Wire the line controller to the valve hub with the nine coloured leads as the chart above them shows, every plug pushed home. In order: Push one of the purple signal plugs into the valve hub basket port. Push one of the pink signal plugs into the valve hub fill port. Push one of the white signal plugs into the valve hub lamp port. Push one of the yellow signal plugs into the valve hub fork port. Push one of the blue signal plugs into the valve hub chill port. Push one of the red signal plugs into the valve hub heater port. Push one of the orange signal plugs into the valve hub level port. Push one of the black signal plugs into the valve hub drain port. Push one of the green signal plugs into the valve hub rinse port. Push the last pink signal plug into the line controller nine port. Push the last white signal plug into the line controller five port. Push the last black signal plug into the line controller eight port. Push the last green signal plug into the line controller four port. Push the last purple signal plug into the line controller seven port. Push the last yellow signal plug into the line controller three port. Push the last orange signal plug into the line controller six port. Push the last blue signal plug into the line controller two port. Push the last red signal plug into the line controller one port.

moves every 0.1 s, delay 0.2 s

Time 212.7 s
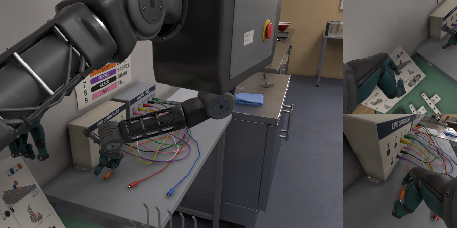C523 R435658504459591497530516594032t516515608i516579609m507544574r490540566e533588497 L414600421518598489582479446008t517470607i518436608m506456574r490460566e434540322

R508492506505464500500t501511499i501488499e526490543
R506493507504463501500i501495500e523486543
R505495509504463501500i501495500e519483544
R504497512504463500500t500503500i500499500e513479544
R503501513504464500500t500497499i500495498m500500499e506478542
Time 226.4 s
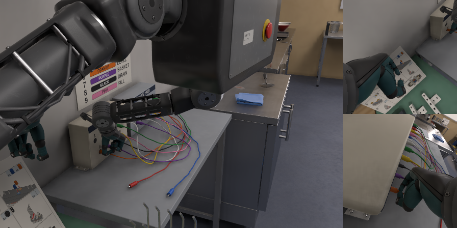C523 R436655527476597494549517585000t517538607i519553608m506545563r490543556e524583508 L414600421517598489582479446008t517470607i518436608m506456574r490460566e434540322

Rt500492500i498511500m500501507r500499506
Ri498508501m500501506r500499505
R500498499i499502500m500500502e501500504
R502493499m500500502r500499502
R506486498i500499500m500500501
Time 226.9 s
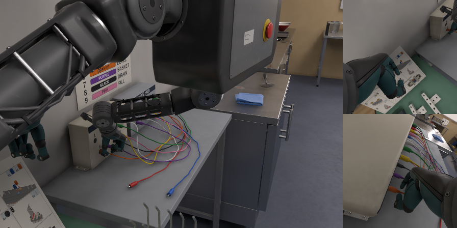C523 R437655527477597494549517585009t518530607i518564608m506544573r490541565e524583508 L414600421518598489582479446008t517470607i518436608m506456574r490460566e434540322

R514482494500497500500
R523481488500493501500
R535482481501485502500
R544483474502478503500t500501499e559499517
R548487470503471503500t500504498i500497499m500500499r500500499e564492524
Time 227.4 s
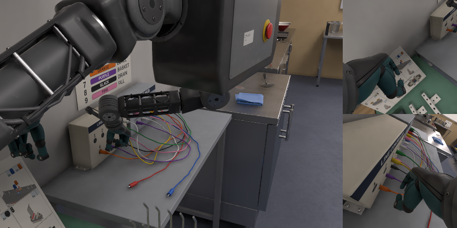C523 R444648524476597493544517588009t518530607i518564608m507544574r490540566e532585510 L414600421518598489582479446008t517470607i518436608m506456574r490460566e434540322

R549490469503466504500t500502500i500499500m500500501r500500501e563484528
R549494468503464504500t500505498i501496498m500500499r500500499e561478530
R549497467503464504500t500500501i500500501m500500501r500500501e555472530
R548501467503464504500t500503499i500496499m500500499r500500499e547468529
R547504467502464504500t500498501i500501501m500500501r500500501
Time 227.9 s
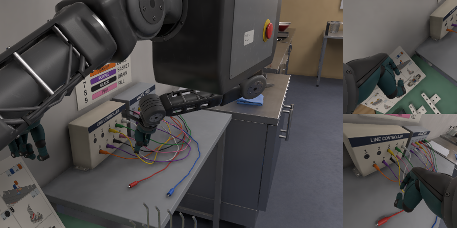C523 R468642508476596485490513599004t518534605i518561607m507544573r490540566e563580522 L414600421518598489582479446008t517470607i518436608m506456574r490460566e434540322

R547509467502464504500t500499501i500500501
R545513468502464505500i500501501
R540520472502464505500
R532524478502465504500
R520526486502470504500e500490511
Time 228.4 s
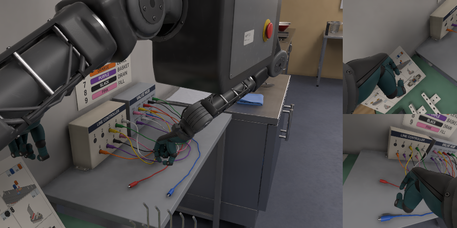C523 R491646491482595476433506574005t518533607i518561608m507544574r490540567e582564533 L414600421518598489582479446008t517470607i518436608m506456574r490460566e434540322

R510523493502477503500
R503515498501487502500
hold
hold
hold
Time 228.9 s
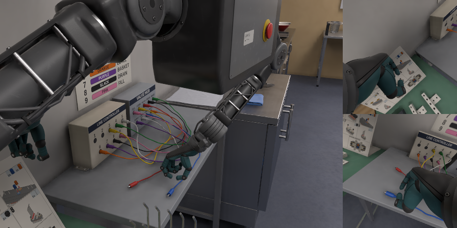C523 R499656485488596473409500541005t518533607i518561608m507544574r490540567e584559538 L414600421518598489582479446008t517470607i518436608m506456574r490460566e434540322

hold
hold
hold
R499500501
hold
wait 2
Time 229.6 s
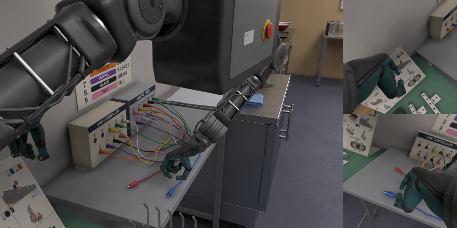C523 R499656486488596473409500542005t518533607i518561608m507544574r490540567e583559538 L414600421518598489582479446008t517470607i518436608m506456574r490460566e434540322

R499511496500501500500
R498522494500503500500
R498525493
R499520497500502500500
R500513500
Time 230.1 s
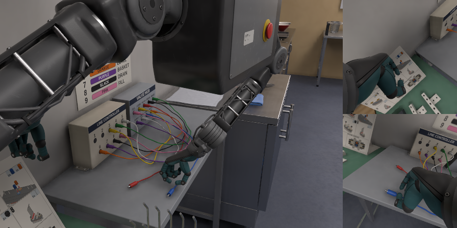C523 R498662484487596473410500544005t518533607i518561608m507544574r490540567e583562535 L414600421518598489582479446008t517470607i518436608m506456574r490460566e434540322

R501509500t500505500i501495500
R500505500
R500504500i500495500
R500502500t500498500i500499500
Rt500502497i500496497m500500499r500500498
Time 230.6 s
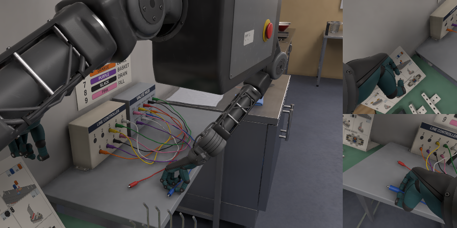C523 R498667484487596474411500545000t518537607i519557608m507544574r490540567e582566531 L414600421518598489582479446008t517470607i518436608m506456574r490460566e434540322

Rt501507495i502492495m500500497r500500497
R501500500t501511494i502489494r500500497
R500496500t501510495i502491495m500500497r500500497
R499491500t501507497i501493497m500500497r500500497
R500486500t501503499i500496499m500500497r500500497
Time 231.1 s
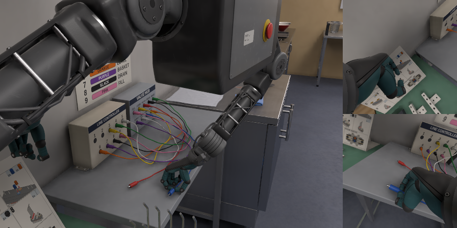C523 R498667484487596474411500545000t518537605i519554606m507544572r490540564e582566531 L414600421518598489582479446008t517470607i518436608m506456574r490460566e434540322

R500484501t500504499m500500497r500500497e500492509
R500489501i500495498m500500497r500501497
Rm500500497r500501497
hold
Rt501505498m500500497r500501498
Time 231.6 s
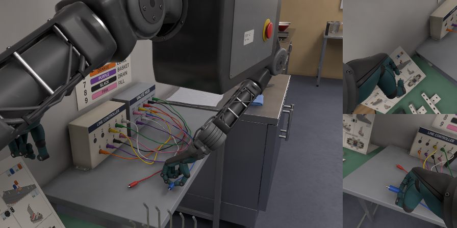C523 R498662484487596474411500545000t517537606i519554608m507544567r490541559e582563534 L414600421517598489582479446008t517470607i518436608m506456574r490460566e434540322

hold
R499494500500502499500
R498485501499506499500m500501499r500501499
R494476506499513498500
R488471513498520497500
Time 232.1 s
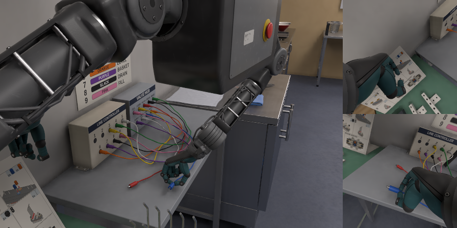C523 R498660484487596474411501547000t517537606i519554608m507544563r490542556e582563534 L414600421518598489582479446008t517470607i518436608m506456574r490460566e434540322

R481470519498525496500
R477474523498526496500t501507497i501493496
R474479525498527496500t501508496i501492496e489512495
R472484527498527496500t502509495i502491495e484516493
R470487528499526496500t502511495i502490494e481518491
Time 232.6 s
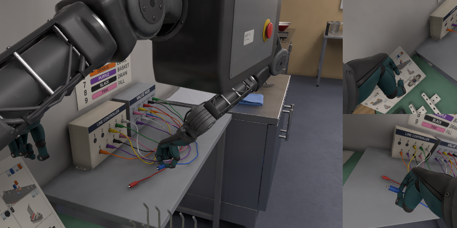C523 R490647492483596476435507576000t517537606i519554608m507545563r490543555e583563534 L414600421518598489582479446008t517470607i518436608m506456574r490460566e434540322

R470490528498526496500t502509496i501491495e478520487
R469492528498526496500t501505498i497495497e474522485
R469494529498527496500i498495497e471523484
R468495528499527496500t502506497i498494496e466522483
R468497528499526496500t502506498i501494497
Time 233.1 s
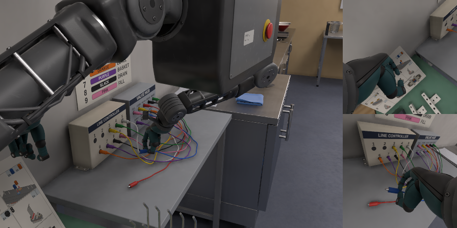C523 R475641507479596481477513596000t517537606i520554608m507545563r490543555e573572529 L414600421518598489582479446008t517470607i518436608m506456574r490460566e434540322

R467498528498526496500t502507497i501493496
R468499528498527496500t501508496i501492495
R468500526498525496500t501506497i500494496
R470501523499523496500i501494497e455507487
R474502519499519497500t502507497i502493496e459503491
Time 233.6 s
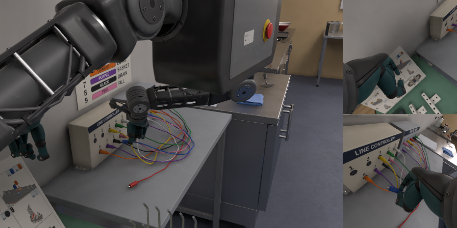C523 R459640521478597488524517596000t517537606i519554608m507545563r490543555e555582520 L414600421517598489582479446008t517470607i518436608m506456574r490460566e434540322

R478502515499515498500t501506498i501494497
R483502510499510499500t502506497i501493496
R486501507i500494496
R490500505
hold
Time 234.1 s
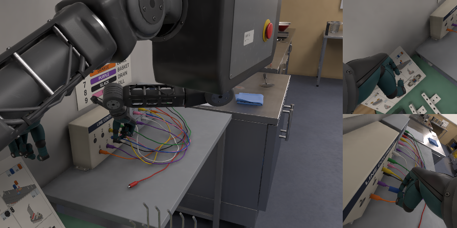C523 R447641529480598491550518585000t517537606i519554608m507545563r490543555e536584515 L414600421517598489582479446008t517470607i518436608m506456574r490460566e434540322

R499500501
hold
hold
R495499502
R491498503
R489497504
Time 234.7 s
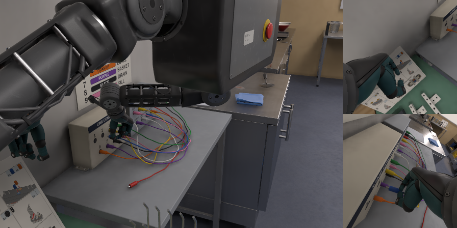C523 R445641530479597492550518585000t517537606i519554608m507545563r490543555e533583515 L414600421518598489582479446008t517470607i518436608m506456574r490460566e434540322

R491499503
R493500503
R493500503
R493500503
R493501502
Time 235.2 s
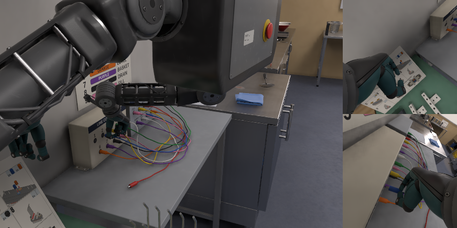C523 R441640532480598492549518585000t517537606i519554608m507545563r490543555e529582515 L414600421518598489582479446008t517470607i518436608m506456574r490460566e434540322

R490499502i502493496
R488496503t502508496i502492495
R489495503t503509496i502490495
R489495503t503510495i501489493
R489496502t503510495i501487492
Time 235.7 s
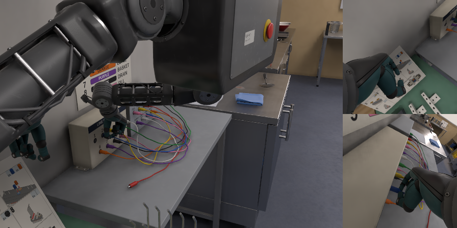C523 R439641533480598491550518585000t516538606i519555608m507545563r490543555e526582514 L415600421518598489582479446008t517470607i518436608m506456574r490460566e434540322

R489497501t503511494i500486491
R490498502
hold
R493498502i502486491
R496498501
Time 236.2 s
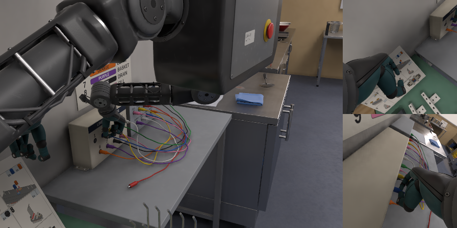C523 R438641533480598492550517585000t515539605i520555609m507545563r490543555e524581514 L415600421518598489582479446008t517470607i518436608m506456574r490460566e434540322

R500499500
R504500499
R504501499
R503501499500500499500t502510495i502489493
R503501499t502511494i502488492
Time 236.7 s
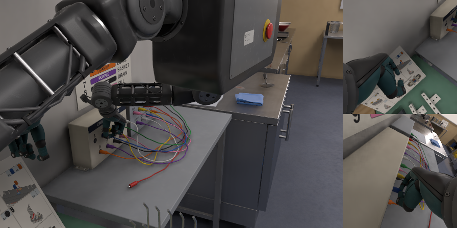C523 R438641533479597492550518585000t516539606i519554609m507545563r490543555e526582514 L414600421518598489582479446008t517470607i518436608m506456574r490460566e434540322

Rt502512493i502487491
hold
Rt502510494i501489492m500500501r500500501
R501500500t501503498i500497496m500499505r500499505
Rt501495500i499506499m500499509r500498508
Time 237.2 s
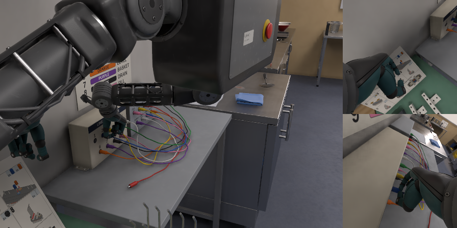C523 R438641533480598492550518585000t517538606i520554608m507545563r490543555e526582514 L414600421517598489582479446008t517470607i518436608m506456574r490460566e434540322

Rt501492502i499510500m499501507r500500507
Rt500492502i498510500m499500506r500499505
R500500500t500495500i499505500r500499503
R500496499t500499499i499501500m500500502e501499504
R502490499m500500501
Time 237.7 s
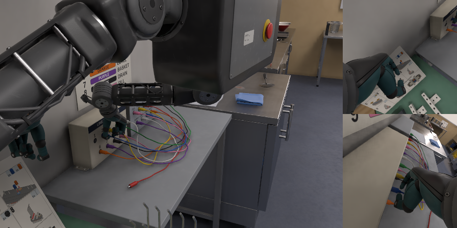C523 R438641533480598492550517585008t518531607i518563608m506544572r490542564e526582514 L414600421518598489582479446008t517470607i518436608m506456574r490460566e434540322

R507485497500498500500
R514483492500496501500
R522486483501491501500
R528491473502484502500
R531498467503476504500t500501500i500498500e546500511
